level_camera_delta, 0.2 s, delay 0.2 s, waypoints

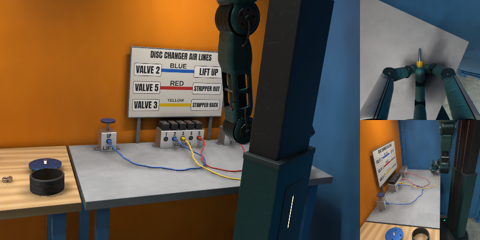R 512 493 1352, 31 90 29, 32 19 -93, 10, tips 0 -15 151, 13 7 152, 10 -6 134. Base. Camera 1356, 2 24 97, 100 -8 0

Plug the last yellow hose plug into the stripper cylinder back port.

R500495500500500500490t500508496i489494494m500500500 B500500500
